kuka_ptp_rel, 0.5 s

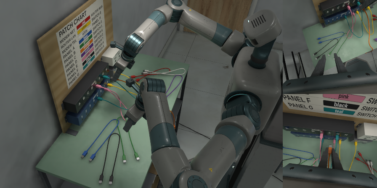R joints 108 13 -101 94 -98 80 -95, 683 13 197, 41 -3 -91, -5 -100 1, 14. L joints 129 73 -104 135 -82 83 -133, 473 337 258, 35 -10 -93, -26 -96 1, 36. Torso joints 633. Base. Camera 211 977 1054, 24 -70 -67, -94 -34 2

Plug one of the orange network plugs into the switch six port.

R: PTP_REL {A1 -5.48, A2 -1.22, A3 -2.37, A4 -4.80, A5 -4.56, A6 -4.62, A7 -2.30}
R: GRIP(0.0)
